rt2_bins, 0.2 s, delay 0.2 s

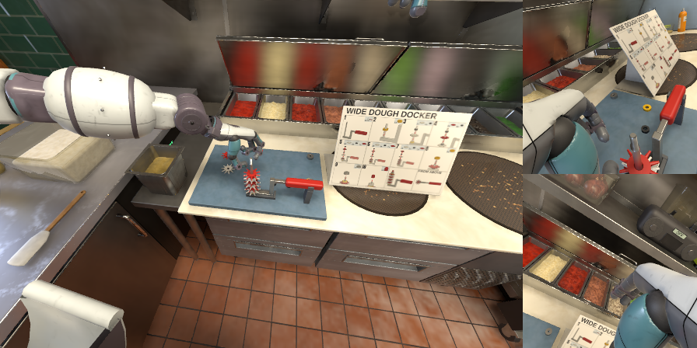R 683 -125 1460, 0 0 -100, 100 0 0, 119, tips 21 -14 152, 30 130 154, 6 130 155. L 604 174 1040, -14 -29 -95, -86 51 -3, 17, tips 24 -32 134, 26 -84 136, 9 -55 88. Base. Head 14 48. Camera 157 19 1499, 65 17 -74, 25 -97 0

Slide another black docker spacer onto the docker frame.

0 128 128 128 128 128 128 0 128 128 128 128 128 128 128 128 128 135 119 115 129 126 99 217 128 128 128 128 128 128 128 128 128 128 128 128 128 128
